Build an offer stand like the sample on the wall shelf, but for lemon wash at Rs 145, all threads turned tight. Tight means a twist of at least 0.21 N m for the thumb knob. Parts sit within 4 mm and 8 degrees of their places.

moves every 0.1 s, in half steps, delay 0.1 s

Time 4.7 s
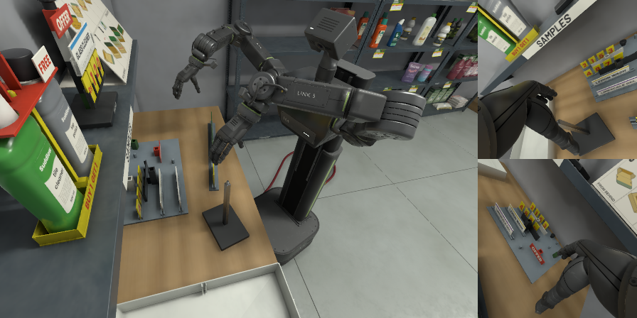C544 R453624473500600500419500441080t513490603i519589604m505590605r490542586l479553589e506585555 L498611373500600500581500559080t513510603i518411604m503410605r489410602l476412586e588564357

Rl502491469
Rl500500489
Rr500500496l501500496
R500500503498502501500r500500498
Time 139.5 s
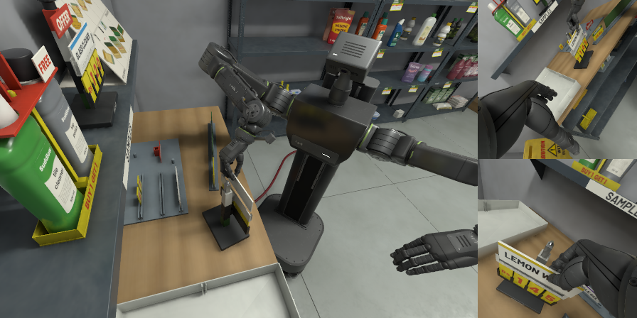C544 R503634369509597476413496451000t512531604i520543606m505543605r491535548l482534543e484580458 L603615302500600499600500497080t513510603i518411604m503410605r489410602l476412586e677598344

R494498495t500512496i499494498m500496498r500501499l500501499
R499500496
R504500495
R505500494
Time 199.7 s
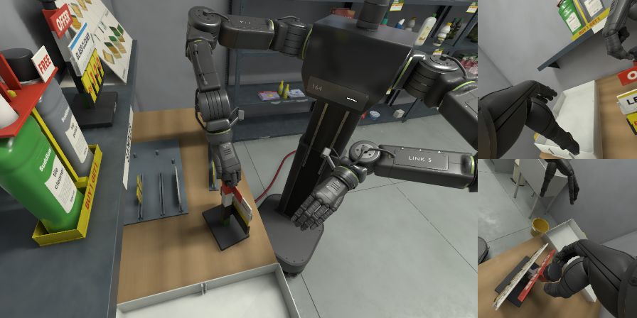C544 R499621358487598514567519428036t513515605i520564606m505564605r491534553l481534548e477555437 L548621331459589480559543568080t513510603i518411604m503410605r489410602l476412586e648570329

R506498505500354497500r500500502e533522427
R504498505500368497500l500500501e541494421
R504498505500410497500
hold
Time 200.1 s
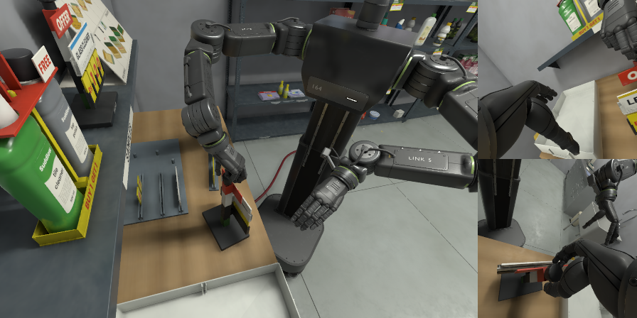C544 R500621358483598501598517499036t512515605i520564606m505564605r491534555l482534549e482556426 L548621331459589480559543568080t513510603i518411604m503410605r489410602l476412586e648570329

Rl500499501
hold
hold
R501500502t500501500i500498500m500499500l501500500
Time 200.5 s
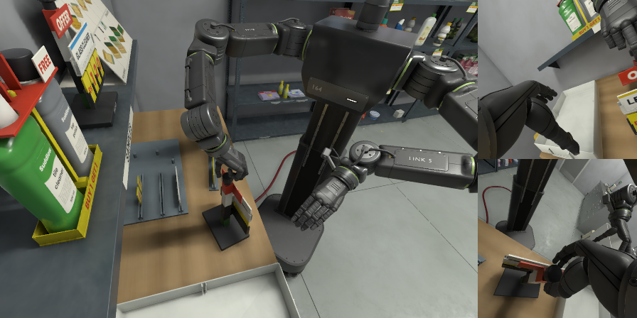C544 R500621359483599499598517511036t512515604i520564606m505564605r491534555l482533550e482556425 L548621331459589480559543568080t513510603i518411604m503410605r489410602l476412586e648570329

R503500500t500505500i500494500m500495500e505492494
Ri500494500
R504498502498500501500t500505500i500494500m500495500
Rt500504500i500498500m500501500
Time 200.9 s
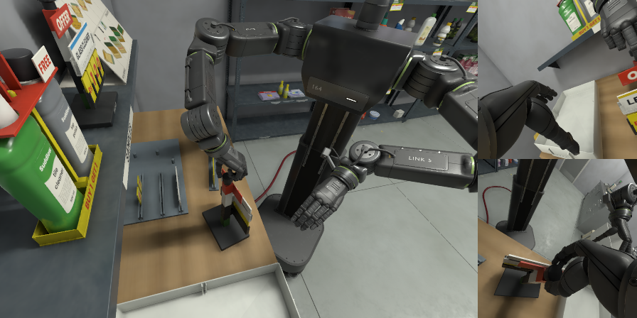C544 R500621358483598499598517511028t513519605i520559606m505560605r491534555l482533550e483554425 L548621331458589480559543568080t513510603i518411604m503410605r489410602l476412586e648569329

R500500503500508500500t500502499i500497499m500499499
R500500500500546500500t500507499i500496499m500497499r500500499l500500499
R502500499500592500500t501511497i499493498m500494498r500500497l500500498e479486539
R502498499498626501500t501508498i499495499m500496499
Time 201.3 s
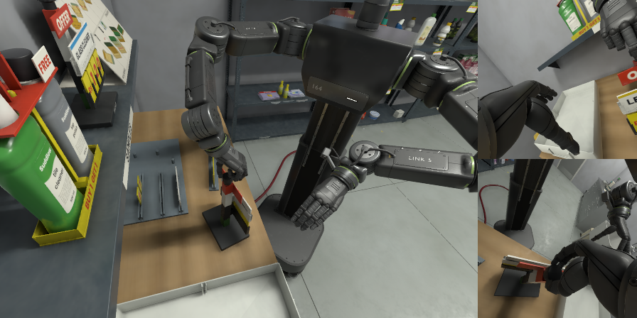C544 R500621358482598501598518497026t512520604i521558606m505559605r491534555l482533549e481554428 L548621331459589480559543568080t513510603i518411604m503410605r489410602l476412586e648569329

R499498498498640501500i499494499l501500498e482450552
R499498498497644500500t502509498m500496499r500500498l501501498
R498498497497644500500t502510498i499493498m500495499r500500498e499440531
R498498497497638500500t502511498r500500498l500500498
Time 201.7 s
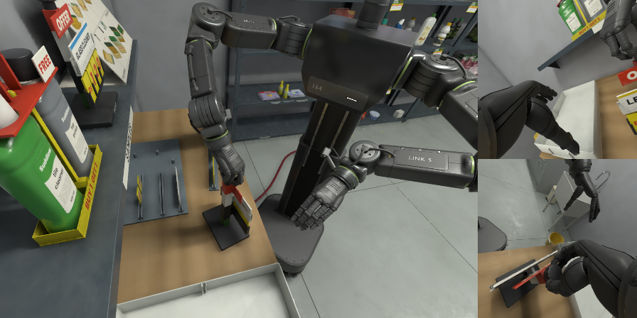C544 R500621358487598514566519427025t512520604i521558606m506559605r491534552l482534547e479544436 L548621331458589480559543568080t513510603i518411604m503410605r489410602l476412586e648569329

R497498500497632500500i498493498r500500498l500500498e519440495
R498498501499632498500r500500498e511472494
R498500501497638500500r500501498l500501498e493528498
R496498501497644500500e492550486
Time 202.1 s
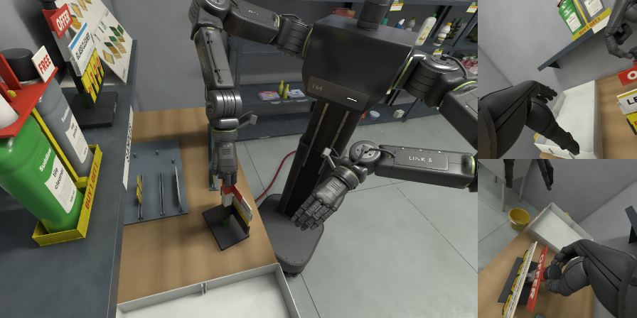C544 R500621358500598519496519402025t512521604i520558605m506559605r492533549l482534545e480539436 L548621330458589480559543568080t513510603i518411604m503410605r489410602l476412586e648569329

R492498503497648502500
R492498503497648502500e525510443
R495498504500646503500t502511497r500501499l500501499e539492430
R496500505500646503500e560468417
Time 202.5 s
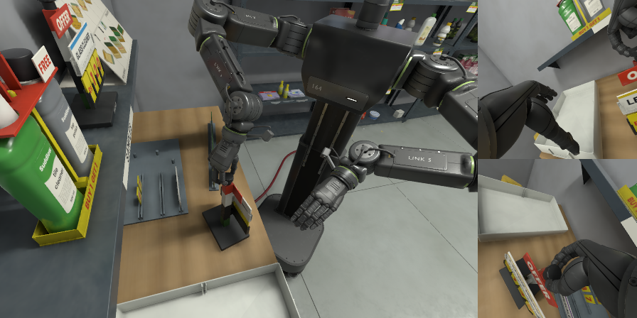C544 R500621358514598511423518438025t513520604i520557605m506558605r492534548l482535543e483542429 L548621331459589480559543568080t513510603i518411604m503410605r489410602l476412586e648569329

R498500507500644503500e573452417
R498498507500612503500e568454431
R498498504498566501500
hold
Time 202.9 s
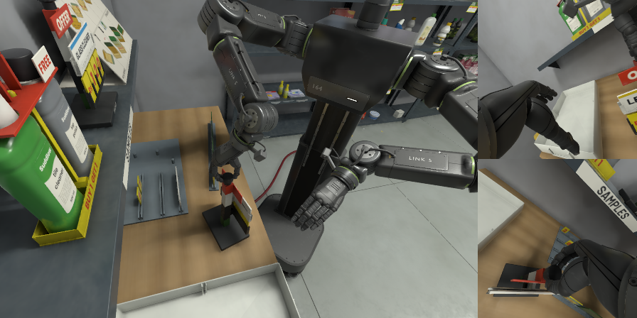C544 R500621358517599499402517507025t513520604i520557605m506558605r492535548l482535543e493535418 L548621330458589480559543568080t513510603i518411604m503410605r489410602l476412586e648569329

R498498504500508500500
hold
hold
R500498503t502508498i500497499m500498499
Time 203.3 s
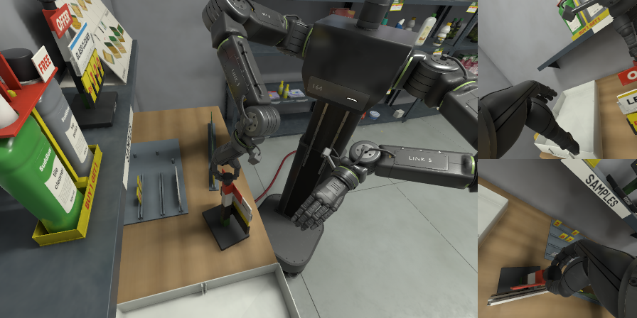C544 R499621358517599498402517514025t512519604i520557605m506558605r492535547l482535543e493535417 L548621331458589480559543568080t513510603i518411604m503410605r489410602l476412586e648569329

R501498504500492500500t500502500i500499500m500499500
R501498502499452498500t500499500i500501500m500501500
R501498502500408497500t500499500i500501500m500502500
R503498500502374499500t500498500i500502500m500502500e443524566
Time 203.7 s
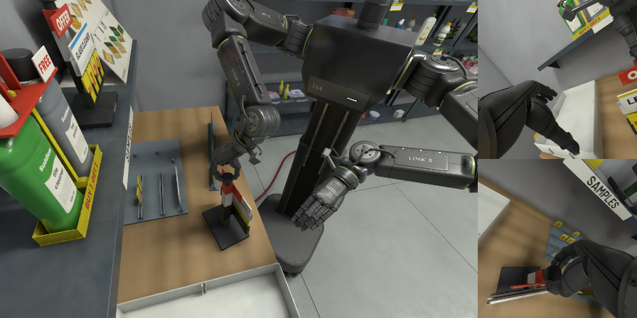C544 R499621358517599500401517500028t513518604i520558605m505559605r492535547l482535543e491535420 L548621330458589480559543568080t513510603i518411604m503410605r489410602l476412586e648569329

R504498502500360500500t500498500i500503500m500503500e429550582
R504498502500356500500t500497500i500503500m500503500
R501498502497354500500t500498500
R501498502497354500500i500502500r500500502l500499502
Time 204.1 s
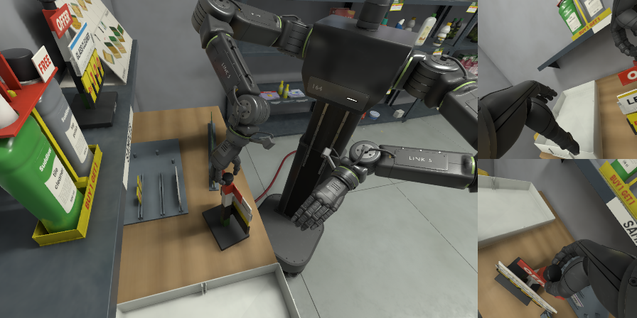C544 R500621358512598514431518430034t513515604i520561605m506562605r492535547l482535543e481541433 L548621331458589480559543568080t513510603i518411604m503410605r489410602l476412586e648569329

R504498502499354498500i500502500m500501500r500498503l500499503
R506498501499356498500r500499505l501498505
R503498500499356498500r500499503l500499502
R503498500498356497500r500500502l501498503
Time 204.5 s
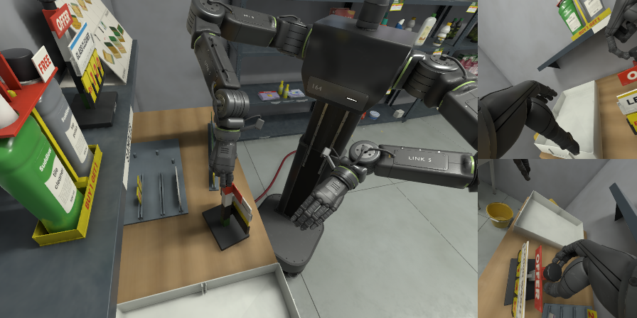C544 R500621358498598519508520402036t512515604i520563605m506563605r492534552l482534547e477547439 L548621331458589480559543568080t513510603i518411604m503410605r489410602l476412586e648569329

R502498503498354497500r500500502
R504498505498354497500e508560464
R505498506498354497500r500500502l500500501e520538444
R506498505499354498500e531522429
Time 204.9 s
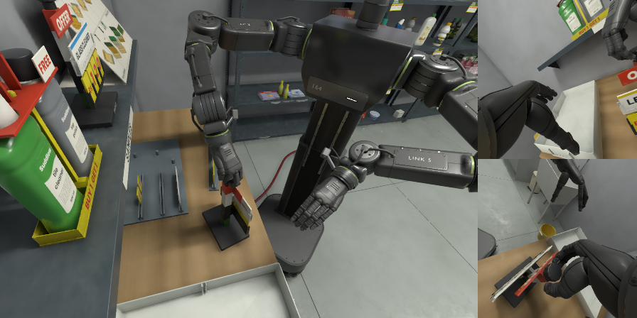C544 R499621358485598512578519441036t512515604i520563605m506564605r492534554l482532549e477556435 L548621331459589480559543568080t513510603i518411604m503410605r489410602l476412586e648569329

R505498504499362498500r500500501e539502422
R504496502499400498500l500501501e534488439
R502498503500446500500
hold
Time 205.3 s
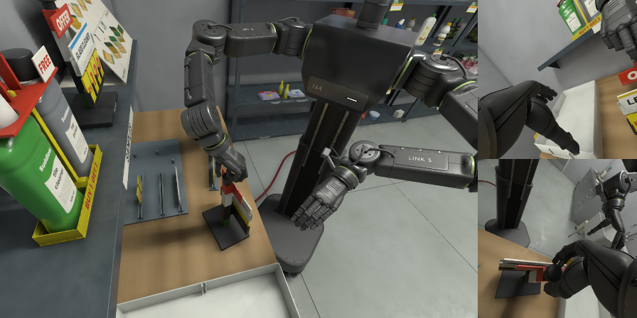C544 R500621358483599499598517507036t512515604i520563605m506564605r492534555l482533550e482555425 L548621330459589480559543568080t513510603i518411604m503410605r489410602l476412586e648569329

hold
hold
hold
Rt500505500i500495500m500495500
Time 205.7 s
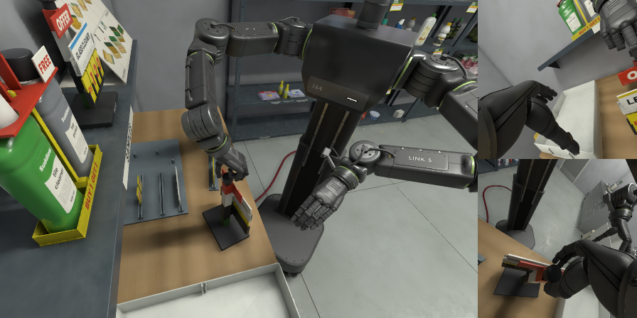C544 R500621358483598498598518511036t512515604i520563605m506564605r492534555l482533550e483555425 L548621331459589480559543568080t513510603i518411604m503410605r489410602l476412586e648569329

R502500503
R502500503i500495500m500495500e504496495
Rt500504500i500495500m500495500
Rt500499500i500495500m500501500
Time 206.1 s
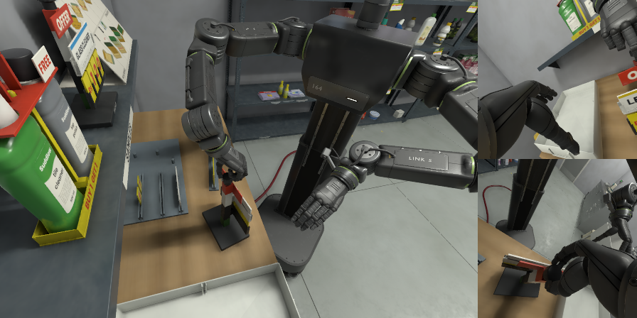C544 R500621358482598498598518511028t512519604i520559605m506559605r492534555l482533550e483554425 L548621331459589480559543568080t513510603i518411604m503410605r489410602l476412586e648569329

R500500503500508500500t500504499i499499499m500499499
R500500500500546500500t501509498i499497499m500496498r500500498l500500498
R500500500500592500500t501511498e479484541
R499498498498626501500t501508498r500500497l501500498
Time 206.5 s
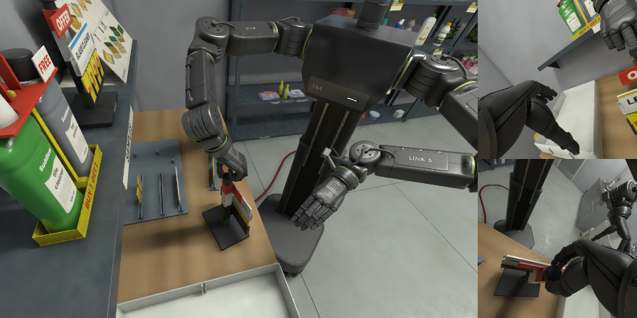C544 R500621358482598501598518497026t512519604i520558605m506559605r492534554l482533549e481554428 L548621331458589480559543568080t513510603i518411604m503410605r489410602l476412586e648569329

R499498498498640501500t501508498i499495499l501501498e482450552
R499498498497644500500t501509499i499494499m499494499r500500498e488448544
R499500498497644500500t501510498r500500498l500500498e492458536
R499498498496642498500r500500498l500500498
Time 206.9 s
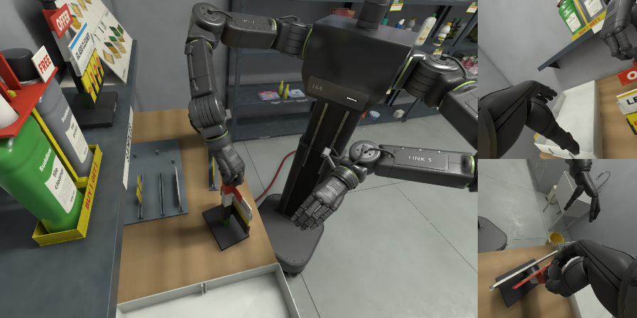C544 R500621358487598514566519427026t512520604i520558605m505559605r492534551l482534547e478545436 L548621331458589480559543568080t513510603i518411604m503410605r489410602l476412586e648569329

R497500500496636498500i499493498m500494498r500500498e504466509
R497500500499636498500t501511497r500500498l500500498e500498500
R496500501499640498500r500501498
R493498500498646501500
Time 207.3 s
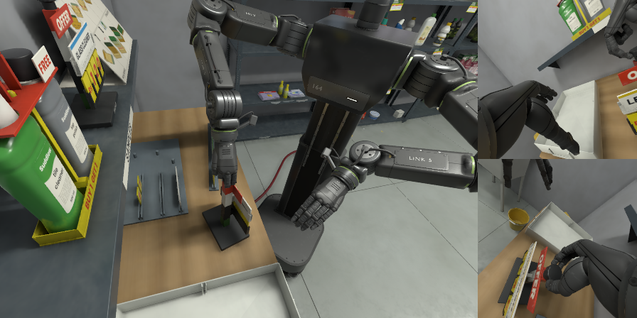C544 R500621358501598519494519402025t512520604i520557605m505559605r492534549l482534544e479542437 L548621331458589480559543568080t513510603i518411604m503410605r489410602l476412586e648569329

R494498502497646502500
R495498504497646502500e531498439
R495498504498646501500t502511498i499495499r499501499l500501499e541492428
R496498505500646503500e557476419
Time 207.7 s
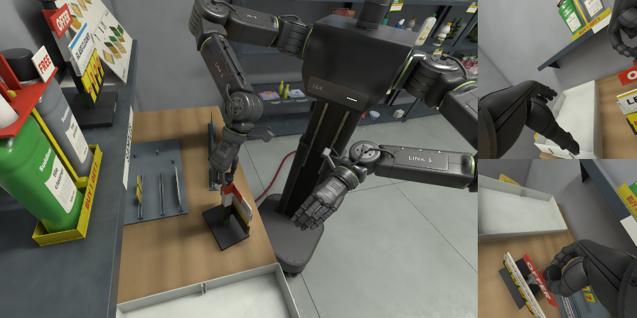C544 R500621358514598511422518439025t512520604i520557605m505558605r492534548l482534544e483542429 L548621331459589480559543568080t513510603i518411604m503410605r489410602l476412586e648569329

R498498507500642503500e571460415
R499498506500608503500e561464435
R498498504501562502500
R500498503500526500500
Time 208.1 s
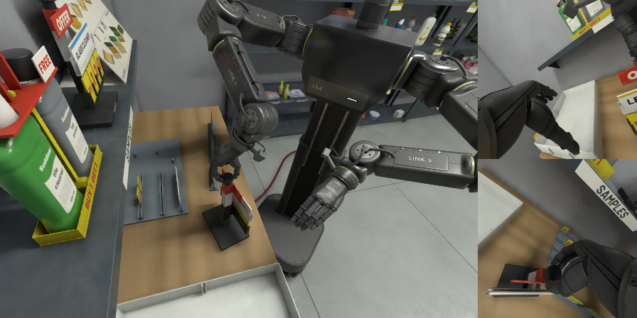C544 R499621358517599499402517508025t512519604i520557605m505558605r491535547l482535543e492536418 L548621330458589480559543568080t513510603i518411604m503410605r489410602l476412586e648569329

Rt502510498i499496499m500496499r500501500
Rt502508498i499497499m500497499
hold
Rt501505499i500498500m500498500 L496510505501498502500t500496501i500504501m500504500r500505500l500503502
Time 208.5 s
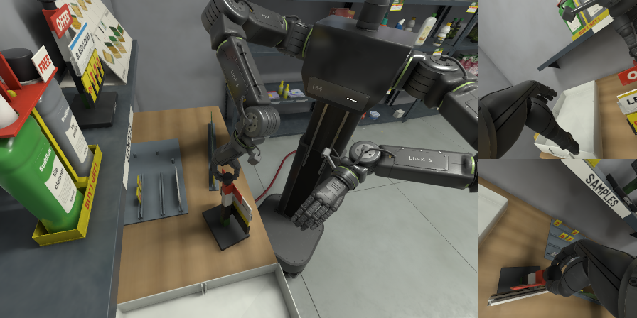C544 R499621358517599498402517514026t512519604i520557605m505558605r491536547l482535543e493536417 L548621331458589480559543568080t513510603i518411604m503410605r489410602l476412586e648569329

Rt500501500i500499500m500499500 L485538514508492507500t500490501i500510501m500510500r500510500l500507504e473530501
R501498504500482500500t500499500i500501500m500501500 L473570521514486512500t500490501i500513501m500512500r500512500l500509504e452554504
R501498502500438500500t500499500i500502500m500501500 L462596529518480517500t500488500i500512500m500512500r500512500l501510504e437578510
R501500502500394500500t500498500i500502500m500502500 L455612534522476519500t500489500i500511500m500512500r500512500l501509503e432594519
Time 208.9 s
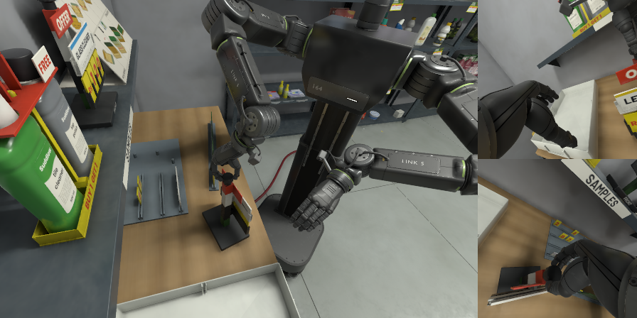C544 R499621358517599499402517509028t512518604i520558605m505559605r491536547l482535543e492536419 L545629332456588483554542573066t513500605i518423606m503421605r490421602l476420590e642577330

R503500500502368499500t500498500i500503500m500503500e441526568 L454620538523474520500t500498500i500501500m500501500r500506500e429604529
R504498502500358500500t500497500i500503500m500503500 L451622538523472520500t500487500i500506500m500504500r500505500l500505500e432604539
R504498502499356498500i500503500r500500501l500500501e435554583 L449620536523474520500t500496500i500503500m500504500e432600547
R501498502499354498500t501499500i500502500m500502500r500497503l501498502 L449614532522476519500t500491500i500504500m500504500e434590553
